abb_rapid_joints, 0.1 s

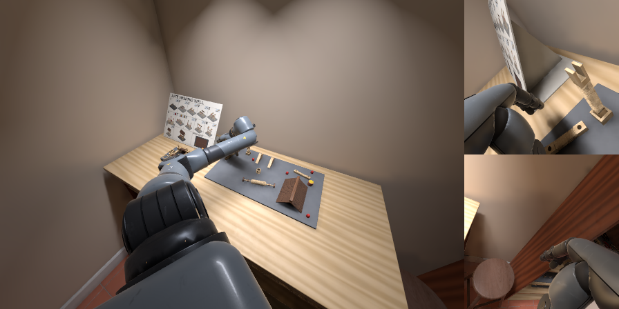R joints 38 75 -10 126 69 -93 48, 540 -275 1139, 0 0 -100, 100 0 0, 96, tips 17 -13 122, 29 106 123, 6 107 125, -18 107 121. L joints 4 61 0 82 25 -99 102, 426 688 869, -1 0 -100, 35 -94 0, 96, tips 17 13 122, 29 -102 125, 6 -106 125, -13 -41 66. Torso joints 634. Base. Head 60 39. Camera 93 74 1399, 39 67 -63, 87 -50 0
T_ROB_R: MoveAbsJ [38.2,75.4,-10.4,126.2,69.3,-92.6,47.9], vmax, fine, tool0;
T_ROB_R: g_MoveTo 96.0;
T_ROB_R: Set_thumb [16.8,-12.6,122.0];
T_ROB_R: Set_index [29.1,106.0,123.5];
T_ROB_R: Set_middle [5.6,106.9,124.6];
T_ROB_R: Set_ring [-18.0,106.8,121.1];
T_ROB_L: MoveAbsJ [4.1,61.3,0.0,82.1,25.1,-99.3,101.7], vmax, fine, tool0;
T_ROB_L: g_MoveTo 96.0;
T_ROB_L: Set_thumb [16.6,13.0,121.8];
T_ROB_L: Set_index [28.6,-101.8,124.8];
T_ROB_L: Set_middle [5.6,-105.9,124.8];
T_ROB_L: Set_ring [-13.1,-40.6,66.3];
Set_torso [633.5];
Set_base [0.0,0.0,0.0];
Set_head [59.9,39.1];

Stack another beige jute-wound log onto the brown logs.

T_ROB_L: MoveAbsJ [4.1,61.1,-0.1,81.9,25.0,-99.1,101.7], vmax, fine, tool0;
T_ROB_L: Set_thumb [16.6,11.0,122.8];
T_ROB_L: Set_index [28.6,-102.8,124.8];
T_ROB_L: Set_middle [5.6,-104.9,124.8];
T_ROB_L: Set_ring [-13.3,-40.6,66.4];
